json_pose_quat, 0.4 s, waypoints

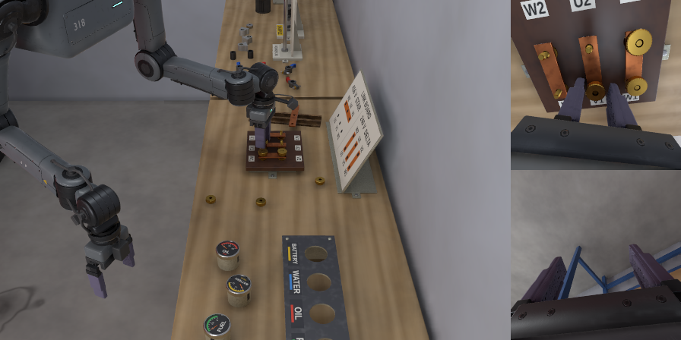R 250 -290 833, 0 0 -100, 0 100 0, 94. L 334 333 855, 0 0 -100, 10 -99 0, 35. Base. Camera 927 -953 1775, -35 73 -59, 90 43 -1
{"right": {"position": [0.250, -0.290, 0.833], "rotation": [0.000, 0.000, -1.000, 0.000], "gripper": 0.094}, "left": {"position": [0.334, 0.333, 0.855], "rotation": [0.001, -0.999, -0.052, 0.000], "gripper": 0.035}, "base": [0.000, 0.000, 0.000]}

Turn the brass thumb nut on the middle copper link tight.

{"left": {"position": [0.334, 0.334, 0.855], "rotation": [0.001, -0.976, -0.220, 0.001], "gripper": 0.000}}
